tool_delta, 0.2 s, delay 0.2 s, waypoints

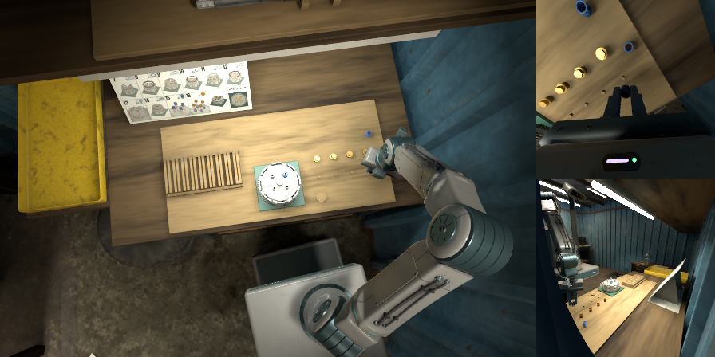R 333 1059 232, 0 100 0, 91 0 -40, 16. Base. Camera 1128, 0 98 19, 100 0 0

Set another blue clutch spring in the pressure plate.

R445421464500500508496 B500500500
